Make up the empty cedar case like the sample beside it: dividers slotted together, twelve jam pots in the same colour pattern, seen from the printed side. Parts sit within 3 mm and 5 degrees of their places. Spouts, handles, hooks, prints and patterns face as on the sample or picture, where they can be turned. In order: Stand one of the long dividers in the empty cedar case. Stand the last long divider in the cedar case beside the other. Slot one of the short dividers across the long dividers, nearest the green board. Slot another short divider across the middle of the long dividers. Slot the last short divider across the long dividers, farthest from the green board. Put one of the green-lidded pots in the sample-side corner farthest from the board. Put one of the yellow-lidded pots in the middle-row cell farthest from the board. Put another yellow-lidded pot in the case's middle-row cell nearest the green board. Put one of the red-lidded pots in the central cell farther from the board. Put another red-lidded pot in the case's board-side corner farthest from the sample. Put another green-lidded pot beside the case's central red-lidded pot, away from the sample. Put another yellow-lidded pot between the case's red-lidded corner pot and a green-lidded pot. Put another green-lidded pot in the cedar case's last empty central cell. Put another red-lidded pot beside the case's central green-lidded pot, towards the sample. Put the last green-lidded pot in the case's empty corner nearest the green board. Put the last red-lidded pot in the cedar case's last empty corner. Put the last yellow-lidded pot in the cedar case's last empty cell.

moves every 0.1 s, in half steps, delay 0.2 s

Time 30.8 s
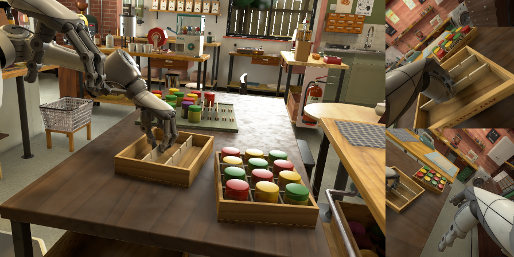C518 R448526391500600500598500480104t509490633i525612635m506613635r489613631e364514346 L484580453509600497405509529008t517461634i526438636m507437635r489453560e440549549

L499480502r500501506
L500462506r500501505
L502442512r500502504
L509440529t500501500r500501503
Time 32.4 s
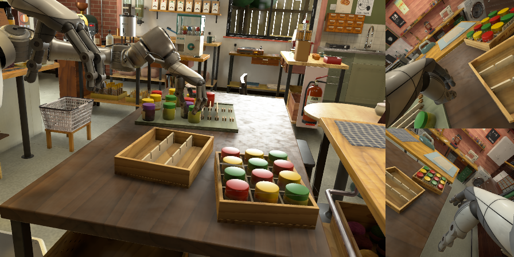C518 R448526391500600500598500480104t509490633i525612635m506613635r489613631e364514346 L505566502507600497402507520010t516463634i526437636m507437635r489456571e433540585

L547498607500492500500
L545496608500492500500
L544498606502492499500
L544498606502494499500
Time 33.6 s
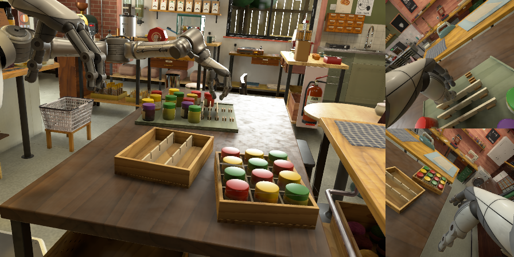C518 R448526391500600500598500480104t509490633i525612635m506613635r489613631e364514346 L530568563505600500400505507010t516463634i526437636m507437635r489456571e423535603

L498498499
hold
hold
hold
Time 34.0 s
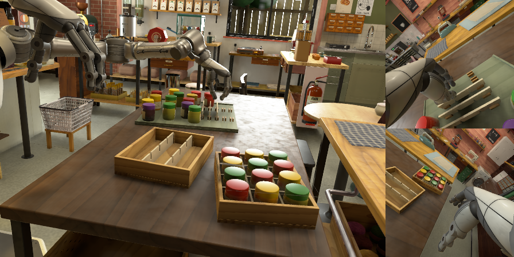C518 R448526391500600500598500480104t509490633i525612635m506613635r489613631e364514346 L531568564506600499400506506010t516463634i526437636m507437635r489456571e423535604

L497498497
hold
hold
hold
L498508501501500502500
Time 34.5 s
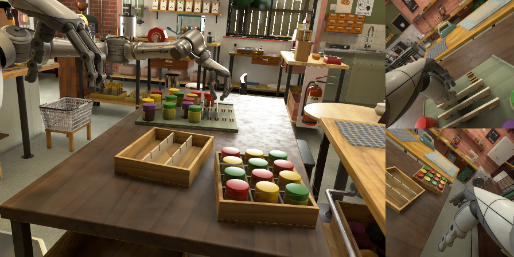C518 R448526391500600500598500480104t509490633i525612635m506613635r489613631e364514346 L531568564506600499400506506010t516463634i526437636m507437635r489456571e423535603

L500520500501500504500
L500534500502500506500
L500540500502502506500
L500536500
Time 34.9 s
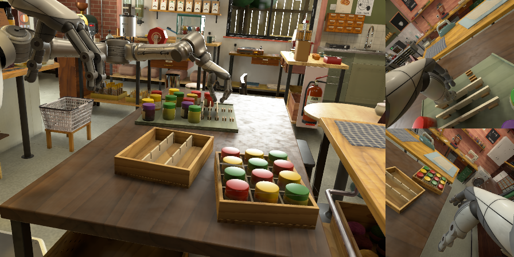C518 R448526391500600500598500480104t509490633i525612635m506613635r489613631e364514346 L531571564504600500400504506010t516463634i526437636m507437635r489456571e423536603

L498526501
hold
L496502499
hold
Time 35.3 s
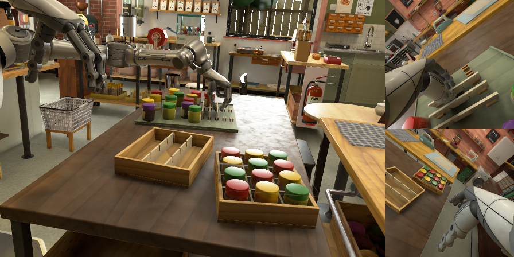C518 R448526391500600500598500480104t509490633i525612635m506613635r489613631e364514346 L531579564501600500400501507010t516463634i526437636m507437635r489456571e424539601

hold
Lt500499500i500503499m499502500
Lt501496500i500506499m499505500
Li500506500
Lt501496500m500505500
Lt500498500i500503500m500505500
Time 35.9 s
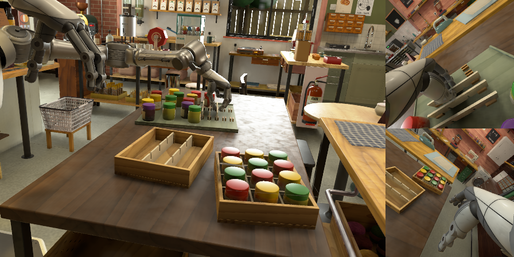C518 R448526391500600500598500480104t509490633i525612635m506613635r489613631e364514346 L531579564501600500400501507007t517462634i526439635m507439635r489456571e424540602

L498498501t501493497i499503498m500503498r500500499
Lt502484494i498507497m500505496r500500497
Lt502477491i497509496m499508495
L498496501t502479492i497510496r500500497
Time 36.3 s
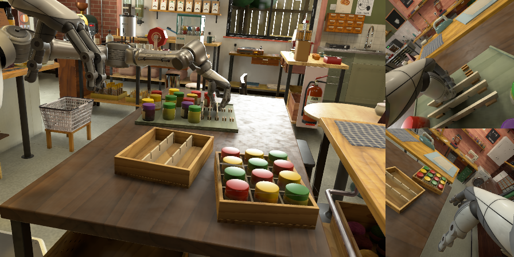C518 R448526391500600500598500480104t509490633i525612635m506613635r489613631e364514346 L531579564502600500400501507001t517460634i526443636m507443636r489456571e424540602

L498488501t502480492m499509495r500500497
L498474499500498500500t502481492i498511495m500510495r500500497
L497454497t501480492r500500497
L494436493500496500500t501480492r500499497
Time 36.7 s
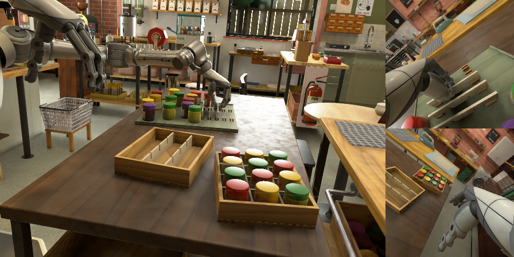C518 R448526391500600500598500480104t509490633i525612635m506613635r489613631e364514346 L531578564501600500400501507000t517457633i525443635m506443635r489456567e424539601

L489426478500488500500t501480492i497510496r500499497
L482430461500478500500t501480492r500499497e515468479
L475450437499470498500t501480492
L468470422499466498500t501480492r500499498
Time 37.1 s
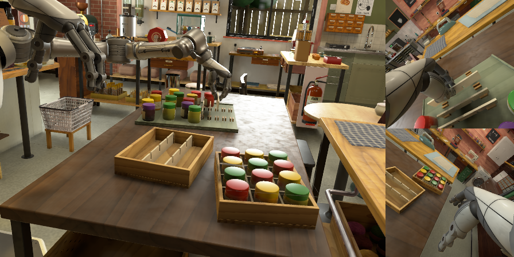C518 R448526391500600500598500480104t509490633i525612635m506613635r489613631e364514346 L530567562501600500400501502000t517458634i526443635m508443635r489455563e425534601

L464486408499464498500t501480492m498509495r500498499
L460494401500464500500t501480492
L459500397498464501500t501480492
L459498397498464499500t501481492i498511495e535506421
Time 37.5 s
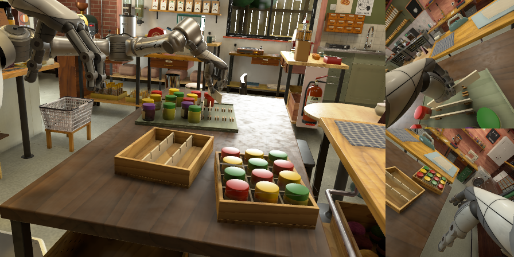C518 R448526391500600500598500480104t509490633i525612635m506613635r489613631e364514346 L525559546503600500402503479000t517458634i525442635m507443635r489454560e429532594

L460500399500464500500t501481492m500508496e533502413
L460500399500464500500t501480492
L460500399500464500500t501481492
L459500397500464500500t501481492e524480397
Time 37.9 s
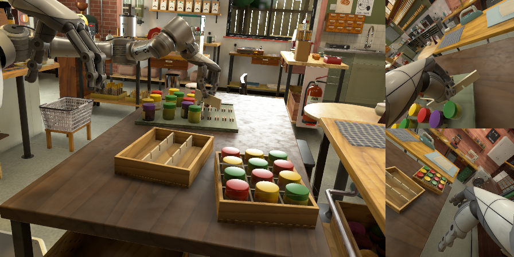C518 R448526391500600500598500480104t509490633i525612635m506613635r489613631e364513346 L517559524504600500412503453000t517458633i525443635m506443634r489453560e436533579

L459500397502464499500t500481492e518450399
L460498401502464499500t500481492e511440398
L460500401499464498500t500481492e505442390
L460504401499464498500t500481492e495448387
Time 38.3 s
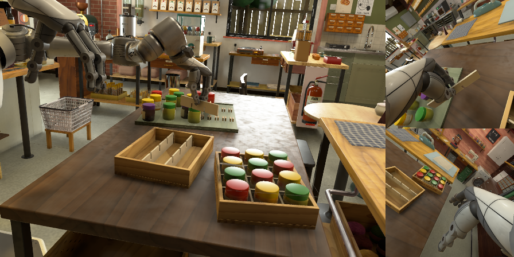C518 R448526391500600500598500480104t509490633i525612635m506613635r489613631e364514346 L509560503505600501427504431000t517458633i526443635m506443635r489453560e441529559

L461512403499464498500t500481493e487458381
L462518407499464498500t500481493e480472377
L466522420499466498500t500481492e475482382
L470524436500468500500t500480492e469490395
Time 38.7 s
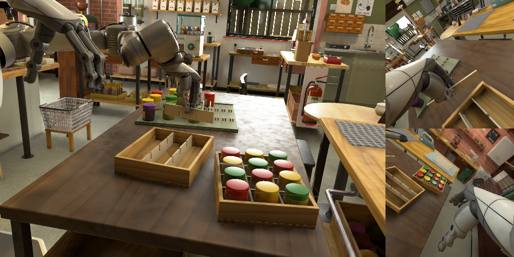C518 R448526391500600500598500480104t509490633i525612635m506613635r489613631e364514346 L501561481506600503448506414000t517458633i526443635m506443635r489453560e441518536

L481518458500476500500t500481492e473500416
L488510474499486498500t500481492e482506445
L493504492t500481492
Lt500481492
